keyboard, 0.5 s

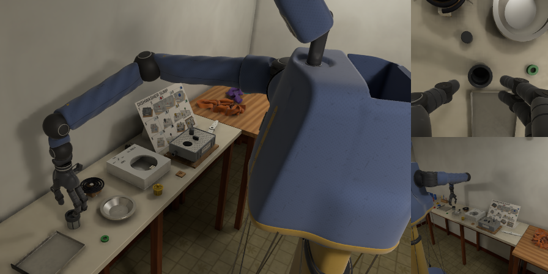R -463 995 1078, 0 100 0, 87 0 -50, 72, tips 0 -48 177, 15 46 178, -15 46 178. Base. Camera 1108, 4 51 86, 100 -8 0

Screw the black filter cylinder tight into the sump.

> d1 f31 w4
